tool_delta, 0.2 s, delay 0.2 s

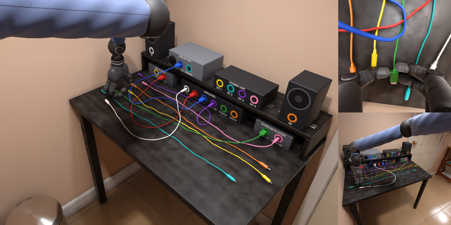R -239 771 1185, -6 99 8, -67 2 -74, 15, tips 0 -22 159, 15 10 160, -15 20 160. Base. Camera 775, 1 60 80, 100 -1 0

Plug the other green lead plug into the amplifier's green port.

R500500500500500500485t500515493i500491495m500488495 B500500500
